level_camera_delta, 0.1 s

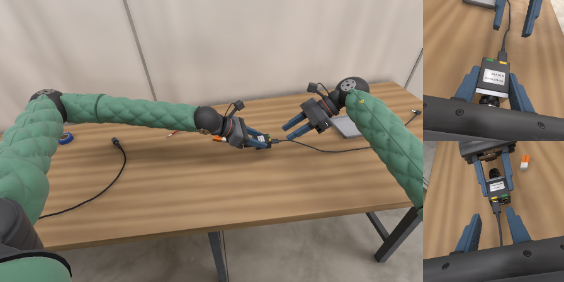R 195 505 596, -81 58 -4, -5 0 100, 40. L 108 539 606, 84 54 6, 6 1 -100, 44. Camera 607, -7 65 75, 99 11 0

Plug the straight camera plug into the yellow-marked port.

R538471488500504500500 L518499504500496500484
